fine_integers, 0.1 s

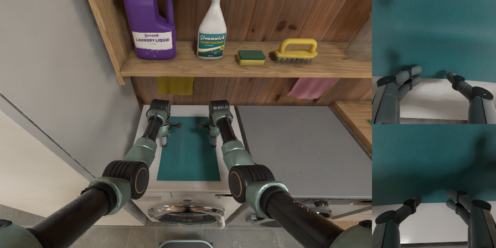R 603 -136 887, 0 0 -100, 100 -1 0, 48, tips 0 -33 145, 12 32 147, -12 32 147. L 607 102 887, 0 0 -100, -100 1 0, 48, tips 0 33 145, 12 -32 146, -12 -32 146. Base. Head 0 50. Camera 132 0 1586, 64 0 -77, 0 -100 0
60275,-13573,88679,22346,22062,-26,4829,0,-3329,14546,1151,3237,14667,-1151,3184,14652,60705,10248,88747,-22075,22296,-2,4817,0,3339,14509,1152,-3167,14637,-1151,-3210,14627,0,0,0,-17,8711

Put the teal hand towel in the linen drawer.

60217,-13576,88048,22346,22064,-27,4797,0,-3309,14542,1152,3224,14664,-1152,3172,14657,60759,10326,88113,-22076,22294,-6,4795,0,3350,14500,1152,-3158,14643,-1152,-3253,14646,7,4,1,-17,8714
